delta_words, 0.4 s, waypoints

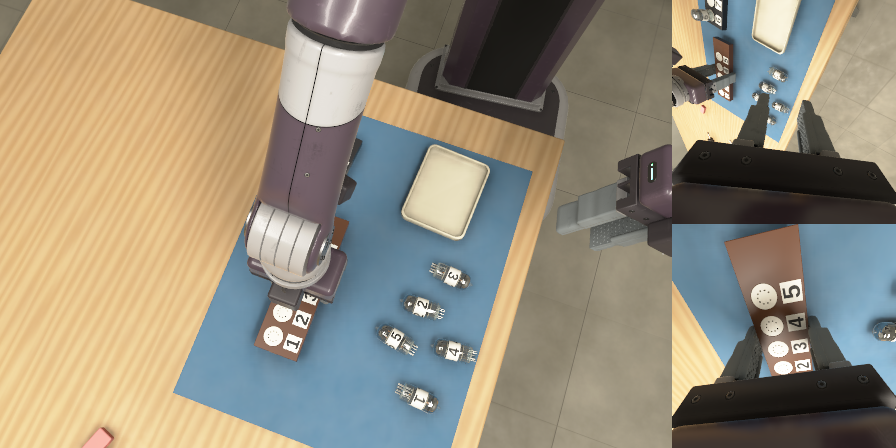R -44 733 140, 0 100 -1, 94 0 -35, 54. L 243 580 165, -47 88 0, 86 45 -24, 36. Camera 756, 0 96 28, 100 1 0

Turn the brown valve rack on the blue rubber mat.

R left 2 up 1 away 14 cw 34 close 10 L right 0
